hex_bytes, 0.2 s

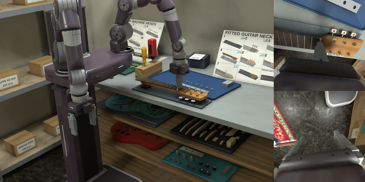R -253 682 1266, 0 100 0, 64 0 77, 94. L 194 692 1704, 1 100 1, 76 0 -65, 0. Base. Camera 767, -2 39 92, 100 5 0

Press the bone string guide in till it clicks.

7F88058018008008000008038097D87FC7FF7F2D72800800800
